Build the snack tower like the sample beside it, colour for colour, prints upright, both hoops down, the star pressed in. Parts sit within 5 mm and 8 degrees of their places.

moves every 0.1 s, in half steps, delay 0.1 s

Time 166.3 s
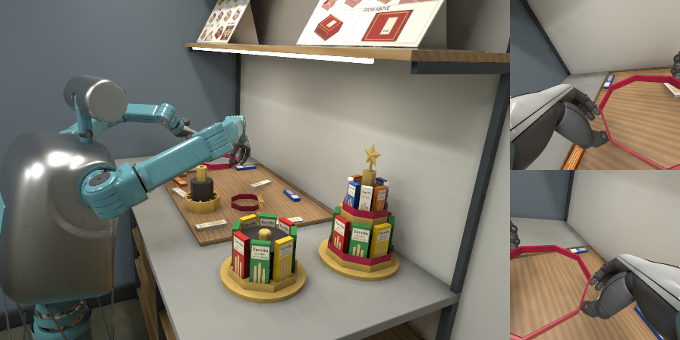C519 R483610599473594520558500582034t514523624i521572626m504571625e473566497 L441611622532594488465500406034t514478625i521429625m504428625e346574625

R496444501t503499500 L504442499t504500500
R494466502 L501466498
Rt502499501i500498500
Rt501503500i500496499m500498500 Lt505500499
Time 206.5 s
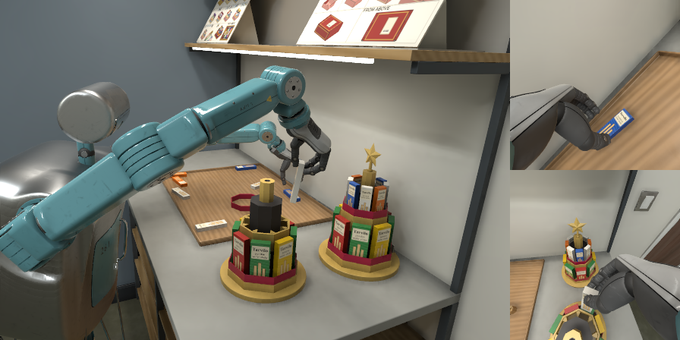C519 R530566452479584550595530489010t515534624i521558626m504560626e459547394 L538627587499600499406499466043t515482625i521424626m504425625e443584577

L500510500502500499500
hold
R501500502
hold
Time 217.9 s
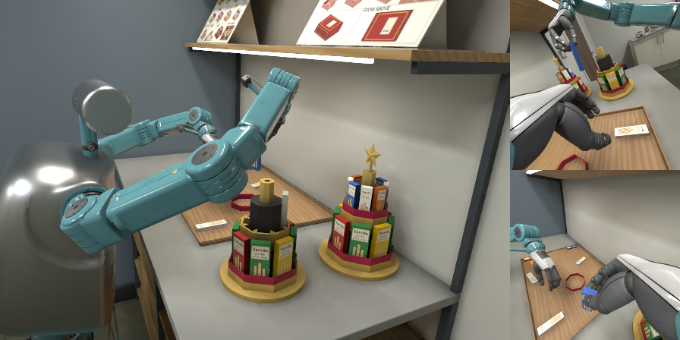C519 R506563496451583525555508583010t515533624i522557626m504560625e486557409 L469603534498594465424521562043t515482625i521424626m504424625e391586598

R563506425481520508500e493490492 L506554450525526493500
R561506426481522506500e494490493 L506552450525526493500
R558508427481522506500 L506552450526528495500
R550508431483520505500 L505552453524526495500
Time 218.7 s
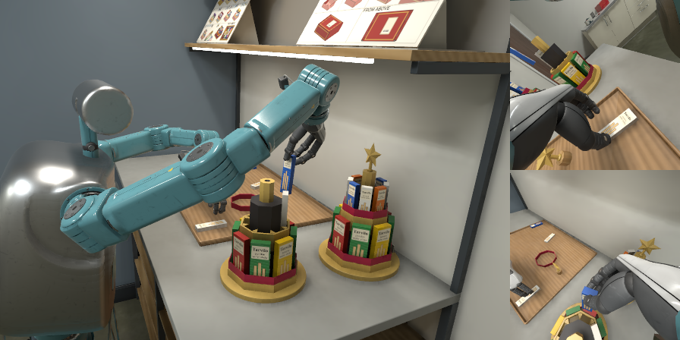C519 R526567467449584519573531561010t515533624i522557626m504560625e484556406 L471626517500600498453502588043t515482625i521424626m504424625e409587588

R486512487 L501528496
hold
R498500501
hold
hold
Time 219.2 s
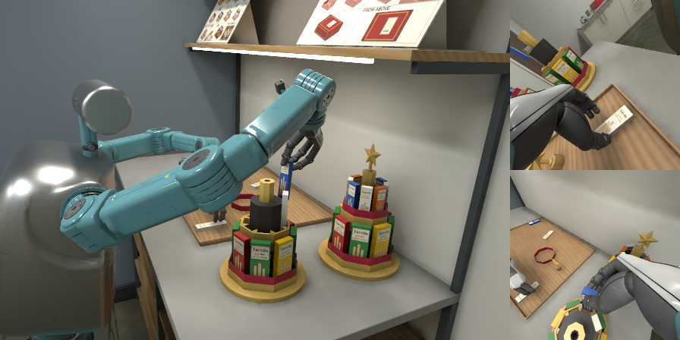C519 R524569464449584519573531561010t515533624i522557626m504560625e484557400 L471630516500600500454500589043t515482625i521424626m504424625e411590587

R496518495504502499500e496508472 L500518500e500502500
R493536492508504498500 L500536500e498510501
R492542488510506497500 L501540498
R491540490510504497500 L501532498
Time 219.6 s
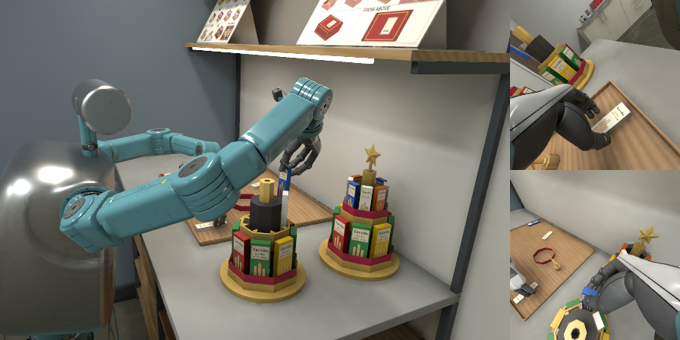C519 R523573463450584523575528560010t515533624i522557626m504560625e483559394 L471635516500600500454500589043t515482625i521424626m504424625e410590587

R492532494 L500520500
R494522495
R498510499
hold
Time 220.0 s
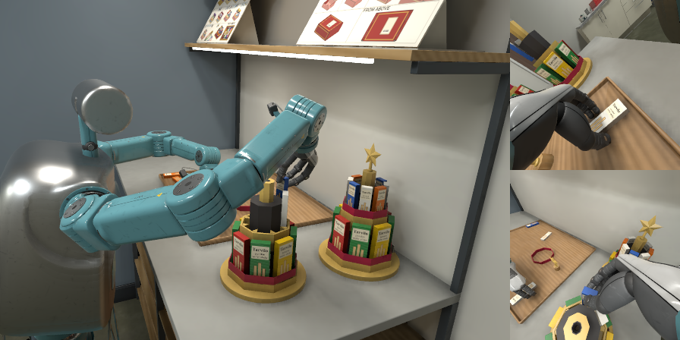C519 R522579462451583526576525560010t515533624i522557626m504560625e482564387 L471638515500600500454500589043t515482625i521424626m504424625e410593587

hold
R501504498502502501500 Lt500495500i500503500m500503500
R501510496 Lt500493500i500506500m500505500
R499514496502500501500
R499516498 Lt500494500i500506500m500505500
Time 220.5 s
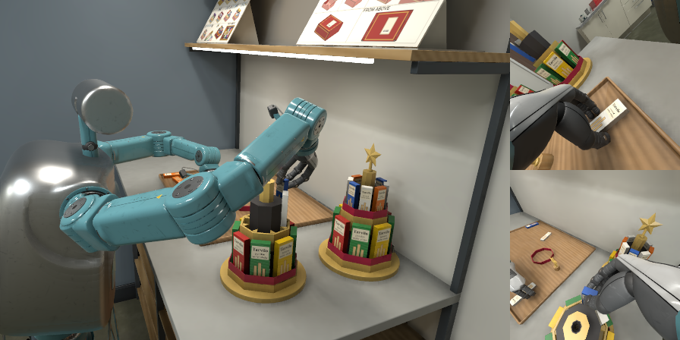C519 R522580462451583528576525560010t515533624i522557626m504560625e482565386 L471638515500600500454500589038t515479625i521427626m504426625e410593587

R500512500 Lt500495500i500506500m500505500
Lt500495500i500506500m500505500
Lt500495500i500506500m500505500
Lt500499499i500501499m500505500
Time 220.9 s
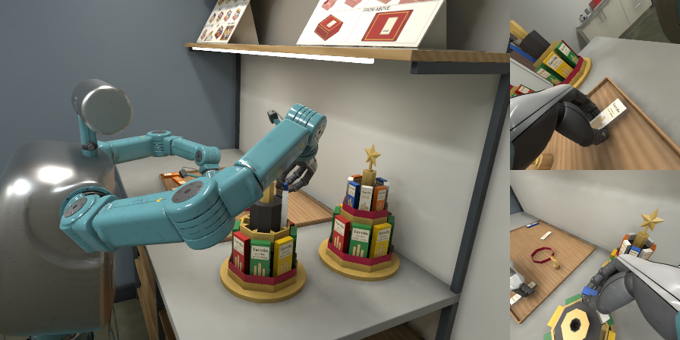C519 R522583462451582528576525560010t515533624i522557626m504560625e482567385 L471638515500600500454500589027t515474625i521433626m504432625e410593587

Lt500496499i500503499m501500500
R500504500 Lt500492498i500505498m501501499
R501510502 Lt501487497i500507498
R501514502498498501500 Lt501487497i500508498m500503499
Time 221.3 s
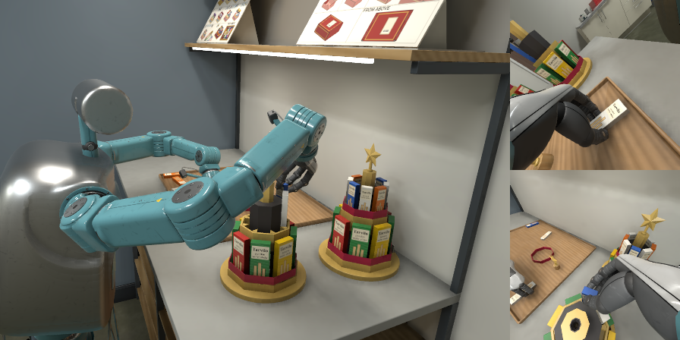C519 R521583462451582528576525560010t515533624i522557626m504560625e482567385 L471638515500600500454500589025t515474625i521435625m504434625e410593587

R501516502
R501510502
R500504500
hold
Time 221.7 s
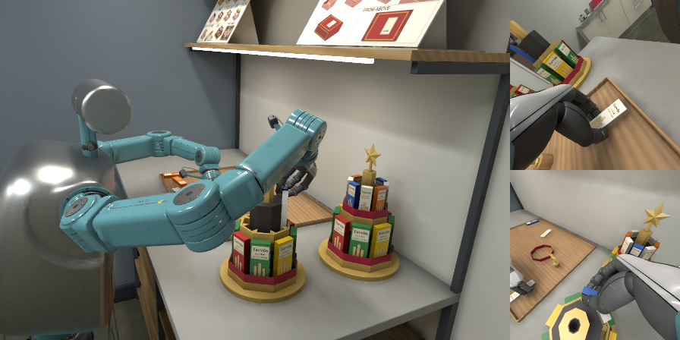C519 R522586462450583527575525561010t516533624i522557626m504560625e482568385 L471638515500600500454500589023t515473624i522435625m504434625e410593587

hold
R502502499t500505499i499497499m500498499 L502474501498498501500
R502502501t499500500i500500501m500500501 L505448503494496502500
R502500501t500499500i500501500m500501500 L508440506485488505500
R503500503t500498500i500502500m500502500 L511448509478480509500
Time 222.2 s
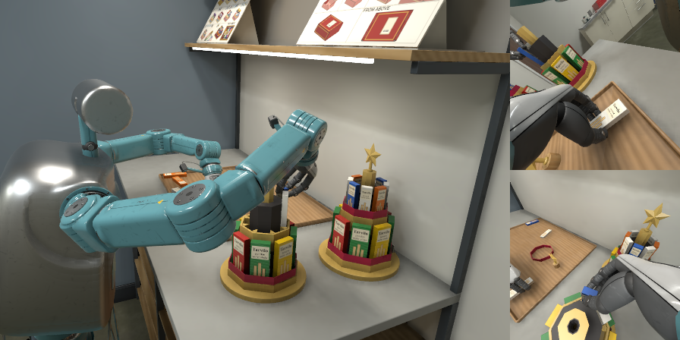C519 R522586462450583527575525561012t515532624i521558626m504560626e482568385 L471632516499600497452502588023t515472624i522435625m504434625e410591587

R503498503i500502499m500503499 L514456511474476512500
R504490505t500498500i500503500m500503500 L515462510472476512500
R508474514501498498500t500492500i500511500m500508500 L515466510471476515500e486502510
R508462527504496493500i500511500m500508500e504474528 L514468513472476517500
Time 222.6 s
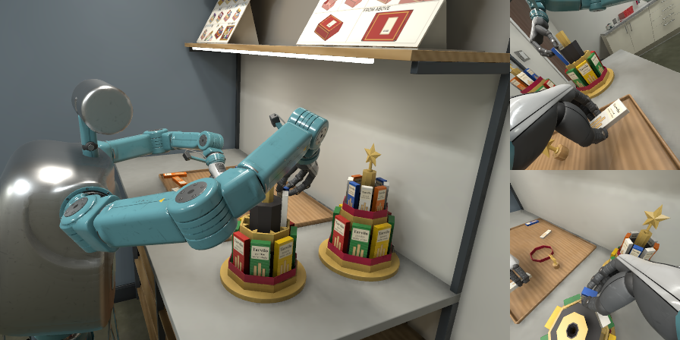C519 R523584463450583527575525561017t515530624i522561626m504563625e483567386 L474622517493597477437513577023t515472624i522435625m504434625e408591589

R485466542506492484500 L514470511474476518500
R457476552510488476500 L514470511474476518500
R439488555512484471500 L515472510474476518500t502489497m500504498
R435496555512482469500 L515472510475478520500
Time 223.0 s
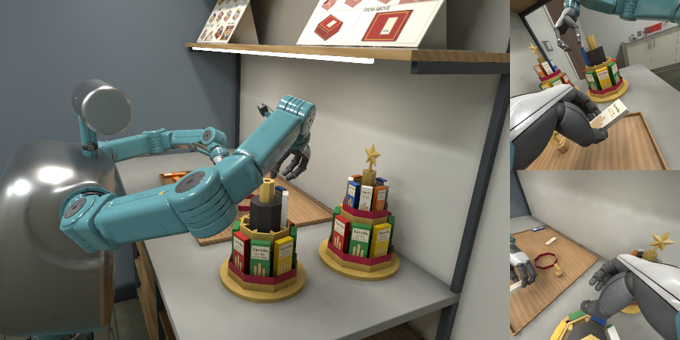C519 R518578472460587528573512567032t515523624i522571626m504570625e483564389 L477616519486589457423518562023t515472624i522435625m504434625e406591591

R432500553511482467500 L515472510475480522500
R430502552511482467500e493496490 L513472509476480524500
R428502553509480468500e493488498 L513472509476480524500
R428504553507480469500 L513472509476482524500
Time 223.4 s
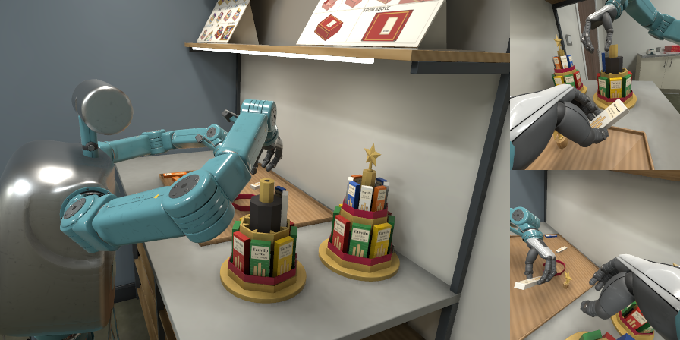C519 R505578484477592531564490576033t515523624i522571626m504571625e481564385 L480609520480577439412513546023t516472624i522435625m504434625e405592591

R430506552505480469500 L513474509478484523500
R430504552505480469500 L513478509482486522500
R430506554505480469500 L511480507483488520500
R430508554504480470500e499470534 L508484506486490517500
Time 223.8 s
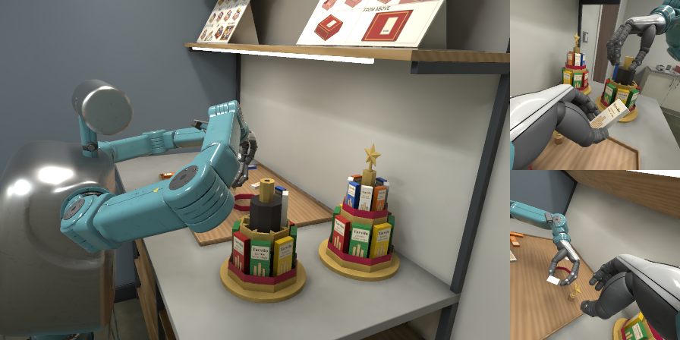C519 R490579495495595532548474584033t515523624i522571626m504571625e481561388 L482603521476563426406504534023t516472624i522435625m504434625e406593591

R439512554502482472500e501470537 L505492503493494511500
R448516551503484474500e502474541 L502496499
R469528543501490483500
R487534535500494492500
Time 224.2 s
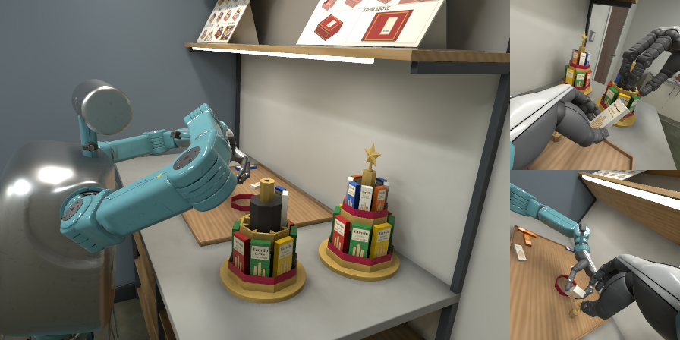C519 R479582506510594534531465588033t515523624i522571626m504571625e481555396 L483601521475557422405500531023t516472624i522435625m504434625e406592590

R498524521
R502510506
hold
hold
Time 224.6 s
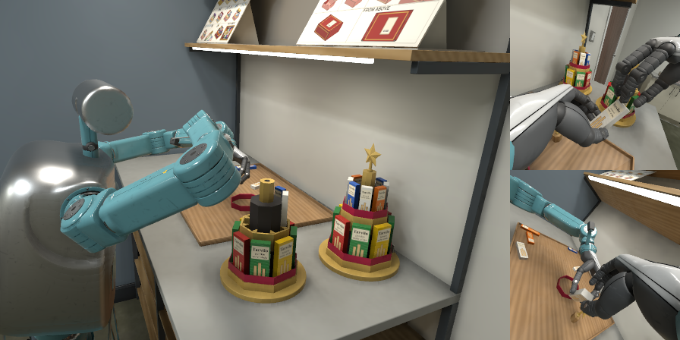C519 R478587510511593534529464589033t515523624i522571626m504571625e483555400 L483601521475558422405500531023t516472624i522435625m504434625e406592590

hold
R504514507504502501500t500506500i500494500m500496500
R508526512506502500500
R508526512i500494500m500496500
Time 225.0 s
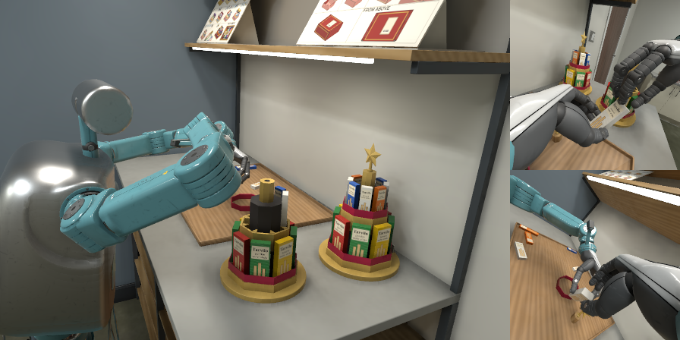C519 R479588510511593536530463588028t515525624i522568626m504569625e483556400 L483601521475558422405500531023t516472624i522435625m504434625e406592590

R505516509502500499500t500504500i500494500m500496500
R502508506t500504500i500494500m500496500
Ri500494500m500496500
Rt500504500i500494499m500496500
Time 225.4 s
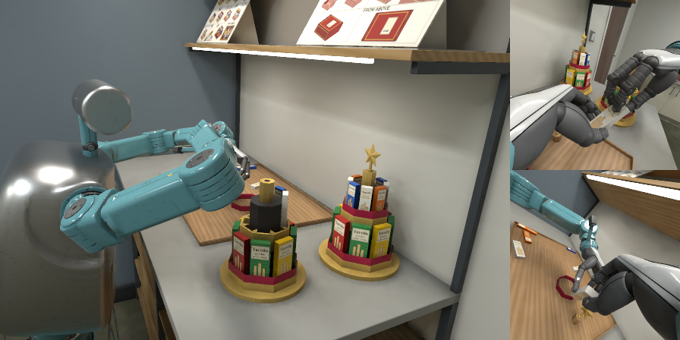C519 R480591512511592537530462588017t515531624i522561626m504564625e485558402 L483601521475558422405500531023t516472624i522435625m504434625e406592590

Rt500504500i500499499m500496500
Rt500499500m500496501
Rm500496501
Rt500503499i499498500m501500500
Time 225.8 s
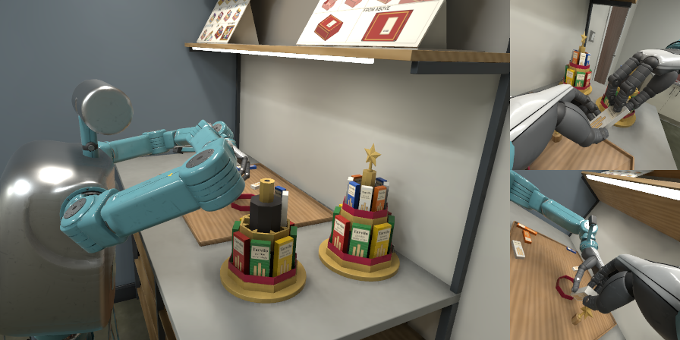C519 R480591512511592537530462587014t515531625i522560625m504560626e485558402 L483602521475558422405500531023t516473624i522435625m504434625e406592590

Rt500509498i499496499m500500499
Rt501513496i499494498m500499498
Rt501512497i500493498m500497498 Lt501494499i500504499m500501500
R500498500t501510497 L500498500t499500500i500501500m500501500
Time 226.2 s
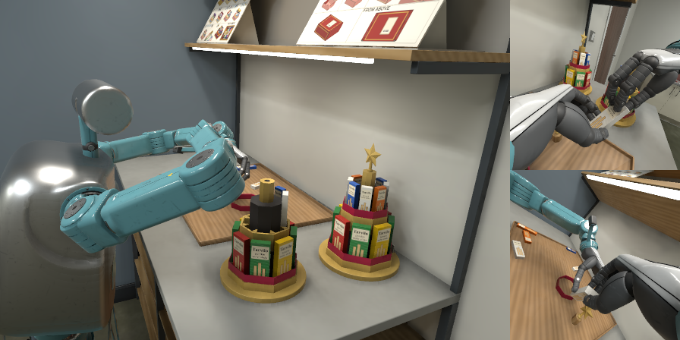C519 R480591512511592537530462587011t515534624i521559625m504560625e485558402 L483602521475558422405500531023t516473624i522435625m504434625e406592590

Lt500501500i500499500m500499500
R500496500 L500496500t500501500i500498500m500498500
R500492494 L501490516t500501500i500497500m500497500
R499482484498500501500 L502480543502498501500t500502500i500497500m500497500e493482504
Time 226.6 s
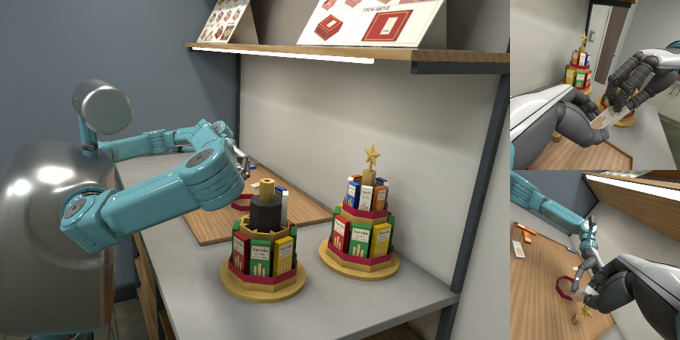C519 R480591512511592537530462587010t515534624i522559625m504560625e485558402 L483601522475558422405500531027t515475625i522433626m504432625e406592590

R507472473492500500500 L491484567509494503500t500508500i500492500m500492500e477472513
R519466467485496500500 L467496581521490506500t500507500m500494500
R530466466482494501500 L450508586528486509500m500495500
R538468466478494502500 L442516586530484510500i499498500
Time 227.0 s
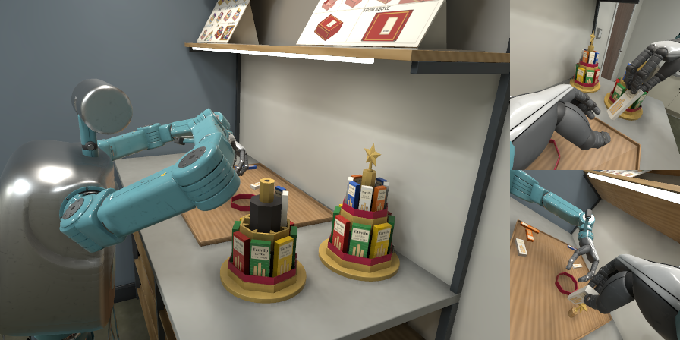C519 R482585506510595531528468590010t515535624i522559625m504560625e483556398 L479599536477564427403494525040t515481625i522426626m504425625e401588593

R540470465476492503500 L439522583531482512500
R540470465474492504500e496490507 L436524581532482509500
R538472466474492504500e496488514 L436524579531482507500e422482519
R538472468476492503500e497488518 L436524579531480507500e424484512
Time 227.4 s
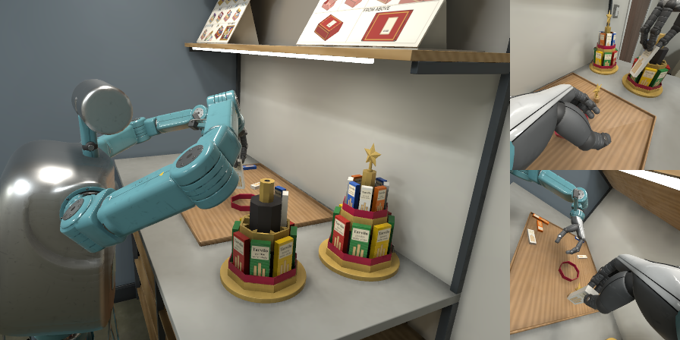C519 R491579498506599514524485596010t515535624i522559625m504560625e482555398 L467604554481578440402484510042t515482625i521425626m504424625e386584599

R540474467476492503500 L436524579531480505500e422492511
R540474467476492505500 L438524579531480505500
R540476467476492505500 L438526579528478504500
R542476467474494505500 L438526579528476504500
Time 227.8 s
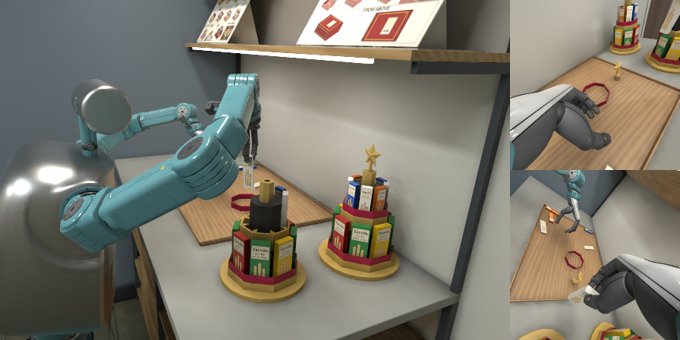C519 R499573490503600497518502598010t515535624i522559625m504560625e482552402 L453610572486589456402480491043t515482625i521425626m504424625e369582602

R542476465474494504500t501508498i499492497m500496498 L435526577530476502500
R538478466476494505500 L435526577529476500500
R536482466478494504500 L435526577527476500500
R534484467480494504500 L435526577527476500500
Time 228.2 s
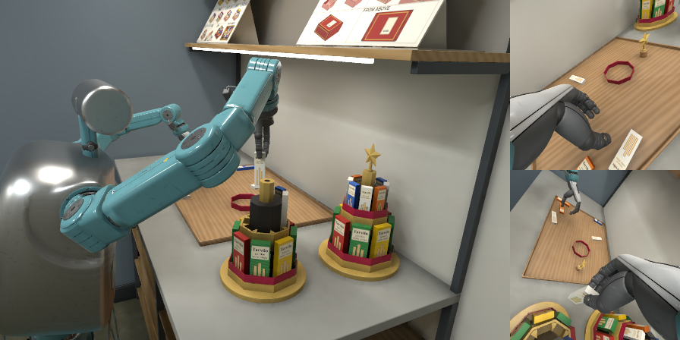C519 R507568482499598480513520597010t515534624i521559625m504560625e482550410 L440616589492596473406484469043t515482625i521425626m504424625e353585601

R528488467484494503500 L437528577527476498500
R519496467487496504500 L439530574526476496500
R511504467490498503500e496498495 L445532568524478495500
R504510472 L452532558522482496500
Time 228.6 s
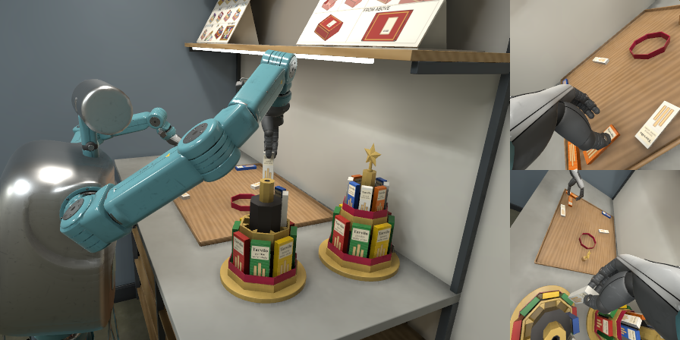C519 R512567475497595470508530595010t515534624i521559625m504560624e482549415 L427622606497600491413493451043t515482625i521425626m504424625e338590598

R501510481 L464534542516486497500
R500506492 L480536523
L493532511502498499500
hold
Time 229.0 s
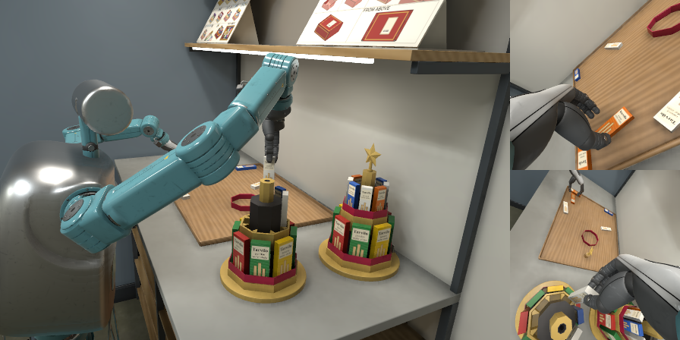C519 R512568471497595469508531595010t515534624i521559625m504560624e481549412 L421629614500600499417499444043t515482625i521425626m504424625e329592594

L500504500
hold
hold
R500516494504502501500 L500518500
R500534485509502502500 L502536499500498500500
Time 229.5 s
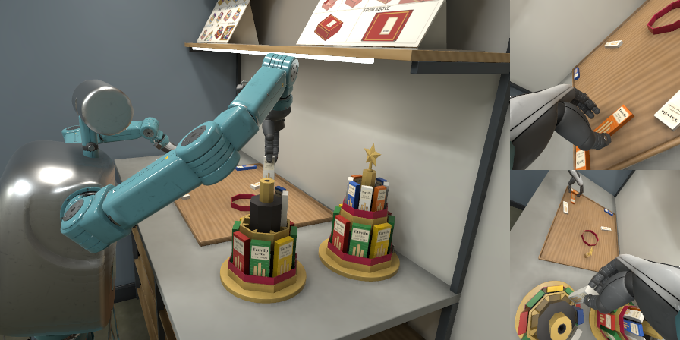C519 R512568472497595469508531595010t515534624i521559625m504560624e481549412 L421630614500600500417500444043t515482625i521425626m504424625e329592593

R501542481511502501500 L501540498
R500538485509502502500 L501532498
R499530490504502501500 L500518500
R500522494
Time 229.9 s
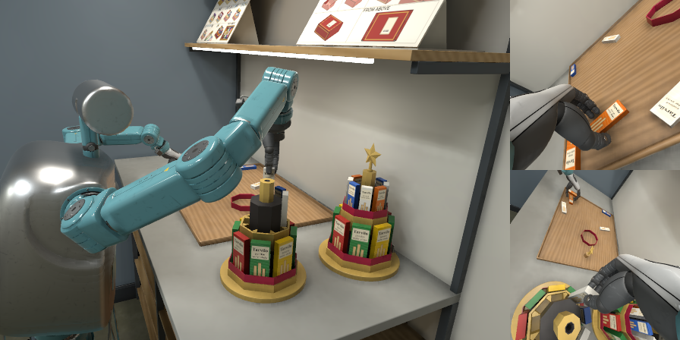C519 R512576469496597475510525596010t515534624i521559625m504560624e483555403 L421638614500600499418500443043t515482625i521425626m504424625e328593593

R501512496
hold
Rm500498500
hold
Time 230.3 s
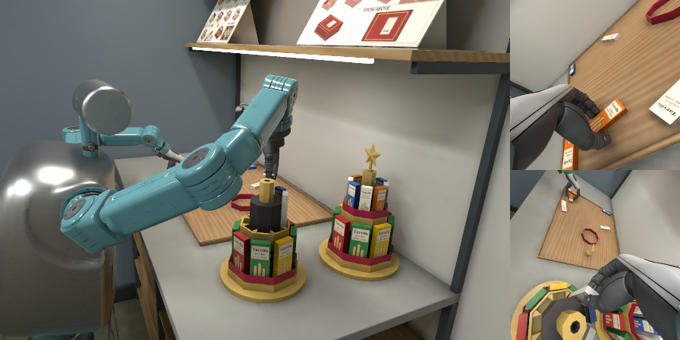C519 R512579468496597476510525596010t515534624i521559625m504560624e484557400 L421638614500600499418500443043t515482625i521425626m504424625e328593593

hold
R499502498 Lt500494500i500506500m500505500
R499506496
R501514496502500501500 Lt500494500i500506500
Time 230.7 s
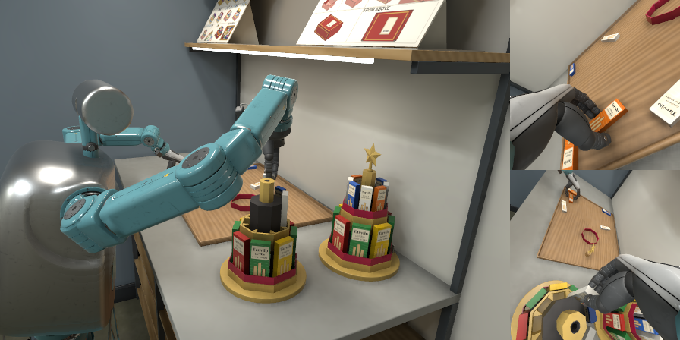C519 R512579468496597475510525596010t515534624i521559625m504560625e484557400 L421638614500600500418500443041t515481625i521426626m504425625e328593593

R501518498 Lt500495500i500506500m500505500
R500512500e498500492 Lt500496500i500506500
Lt500496500i500506500m500504500
Lt499500500i500501500m500505501
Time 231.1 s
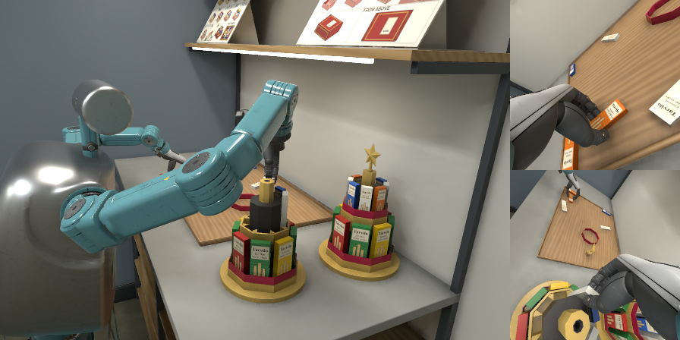C519 R512581467495597477510524597010t515534624i521558625m504559625e484558398 L421638614500600500418500443027t516474625i521433626m504432625e328592593

Lm500505500
Lt500498499i500503499m500500499
R500504500 Lt501492499i500506499m500500499
R500500500 Lt501488497i500508498m500500499
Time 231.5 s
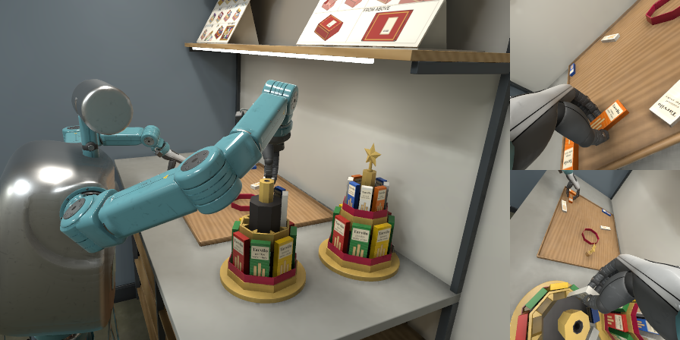C519 R512581467495597477510524597010t515534624i521558625m504559625e483557398 L421638614500600500418500443026t515475625i521435626m504434625e328592593

R500494500 Lt501487497i500509498m500503499
R500490500
R500484500
R500486500
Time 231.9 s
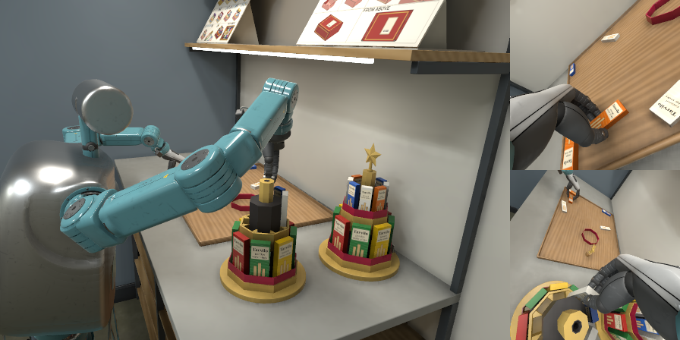C519 R512580467495597477510524597010t515534624i521558625m504559625e483557399 L421638614500600500418500443023t515473624i521436626m504434625e328592593

hold
hold
hold
R496500499498500494500
R494502500497500490500
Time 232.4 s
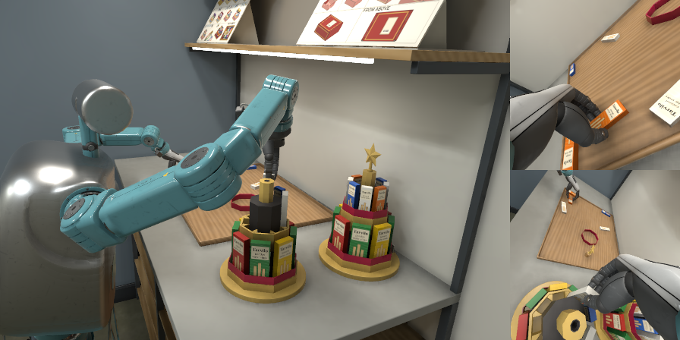C519 R512579467495597477510524597010t515534624i521558625m504559625e483556399 L421638614500600500418500443023t515473624i521436626m504434625e328592593

R496504499t502509498m500497499
R500506500
R502512499500500500500
R500516500
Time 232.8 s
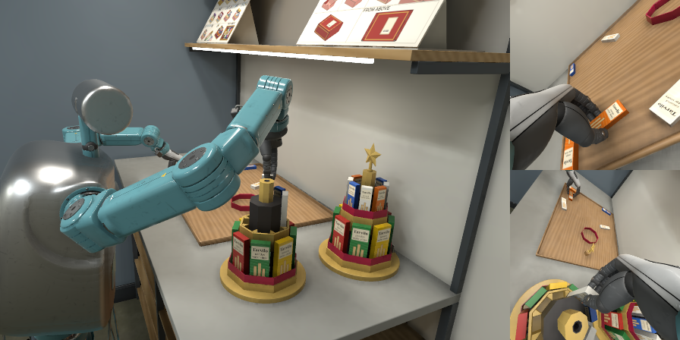C519 R511579467499597475511524596010t515533624i521558625m504559625e483556398 L421638614500600500418500443023t515473624i521436626m504434625e328592593

R499512498
hold
hold
hold
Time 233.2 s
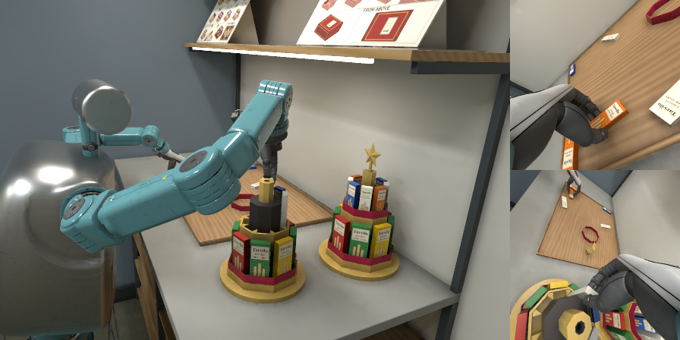C519 R511581467499597476511524596010t516533625i521558625m504559625e483557397 L421638614500600500418500443023t515473624i521436626m504434625e328592593

R500508500
R498516501
R500518500499500502500
R500514500
hold
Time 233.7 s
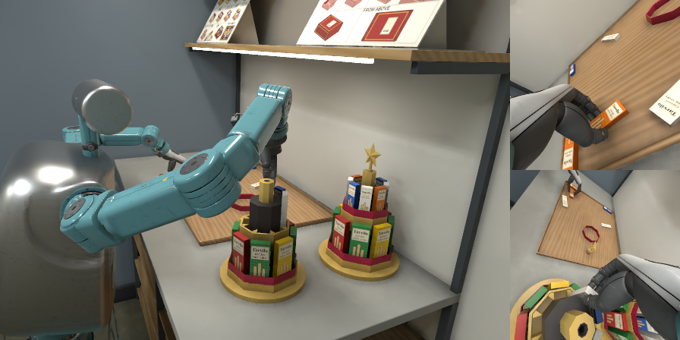C519 R511584467499597475511525596010t516533625i521558625m504559625e483558397 L421638614500600500418500443023t515473624i521436626m504434625e328592593

hold
R500500500 Lt502489497i499509497
hold
hold
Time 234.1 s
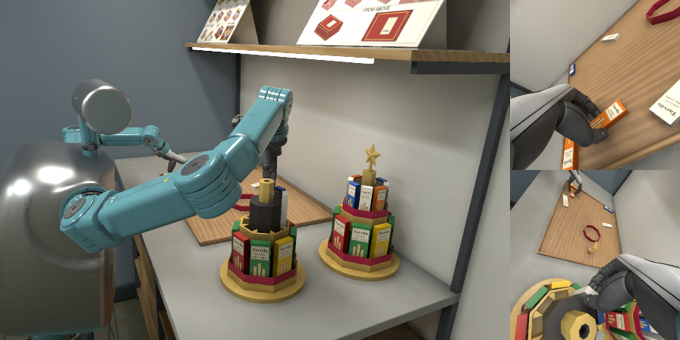C519 R511585467498597475511525596010t516533625i521558625m504559625e484559397 L421638614500600500418500443023t515473624i521436626m504434625e328592593

R501500502t500505499i500497499m500499499 L503474497
Rt500499500i500499500m500499500 L509448489496504501500
R499500502i500501500m500501500 L524434468488512503500
R499500502t500499500i500502500m500502500 L539432449481518506500
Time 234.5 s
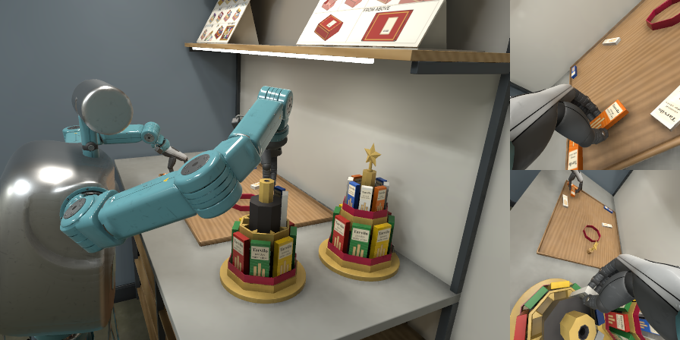C519 R511585468498597475511525596011t515533625i521558625m504559625e484559397 L422633613500600499417499444023t515473624i521436626m504434625e329592594

R501496504t500499500i500503500m500503500 L550434437476524505500
R502490508t500497500i500503500m500503500 L553438432472526504500
R499476519502500499500t500492499i500508500m500508500e498496509 L554440428472526504500e571472521
R495462531504500501500t500492499i500509500m500509500e496476530 L556442427471526502500e572468516
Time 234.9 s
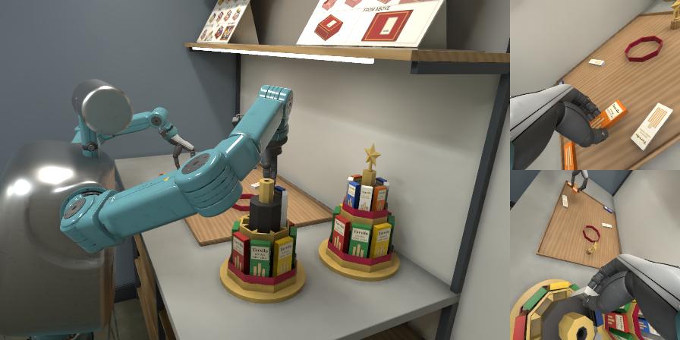C519 R511584468498597475511525596016t515531625i521561625m504562625e484558398 L431619600495598483410488459023t515473624i521436626m504434625e341589599

R480456546510502505500e493474531 L556444427471526500500e570468513
R467456558517504508500t500497500e495482526 L554446430469526501500
R455456566524506510500i500502500e497488518 L556444429468526499500
R446458566527506513500e497492511 L554444428470524496500
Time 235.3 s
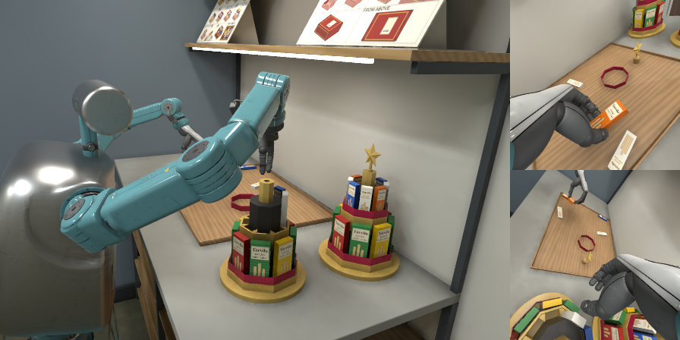C519 R507576478495598482511518598032t515523624i521570625m504571625e483554404 L443607584488593464404480480023t515473624i521436626m504434625e357582601

R441464568529506514500e498494509 L554448428469522495500
R441466568530506516500e500496506 L556448429469522495500
R441466568530506516500e500498506 L556448427469522493500
R439466568530508516500e500498508 L556446427469522493500
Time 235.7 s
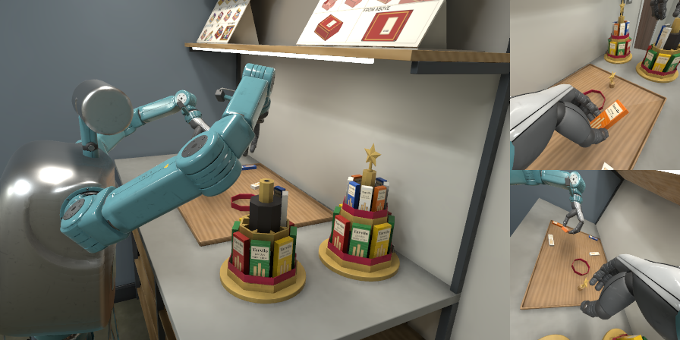C519 R495567493485599502515500599033t515523624i521571625m504571625e483552406 L454595568483583447402481502023t515473624i521436626m504434625e372578601

R439468568530508516500e500500508 L554448428467520493500
R441468568530506518500e499496511 L552448430468518491500
R441470568530506518500 L550452435470516490500
R443474567530506516500 L545456441472514490500
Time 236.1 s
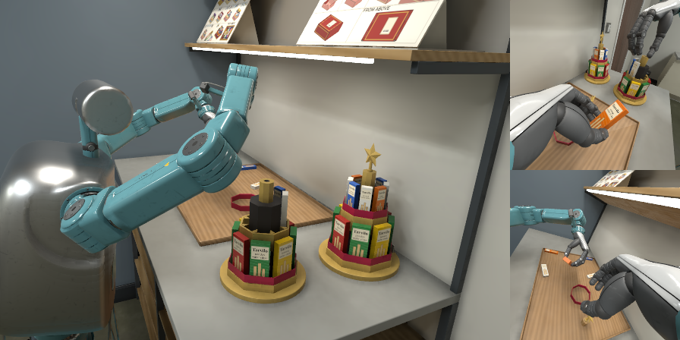C519 R482560508474594524521481596033t515523624i521571625m504571625e482552409 L465584552478570432403489520023t515473624i521436626m504434625e387577598

R450484565525506515500 L539462447474512491500
R459492560520504513500 L533470455479510494500
R477510549515502508500 L519482473488504495500
R494524535 L507494489495500497500
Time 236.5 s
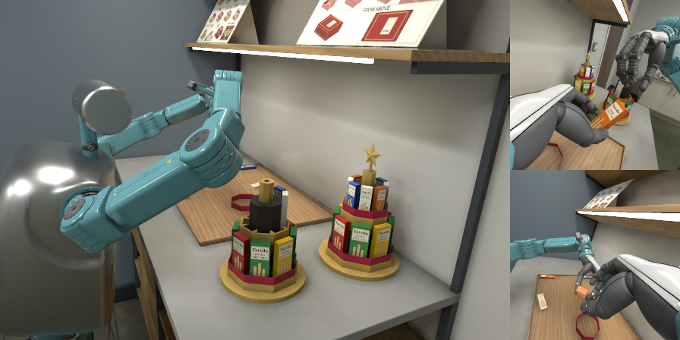C519 R471556522466585541528467590033t515523624i521571625m504571625e483551413 L473575540474559423405499531023t515473624i521436626m504434625e398578593

R501522518 L500500500
hold
hold
hold
